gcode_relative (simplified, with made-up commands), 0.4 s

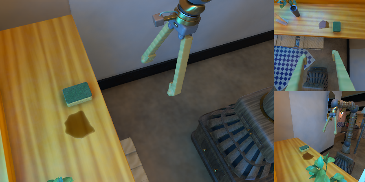R 746 -60 1291, 24 6 -97, 19 -98 -1, 125. Camera 1044 411 2055, -23 -48 -84, -93 37 4

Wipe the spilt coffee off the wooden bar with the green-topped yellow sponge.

G91 G1 X76.2 Y-46.7 Z-34.0 A1.2 B-8.5 C-3.3 S94.9
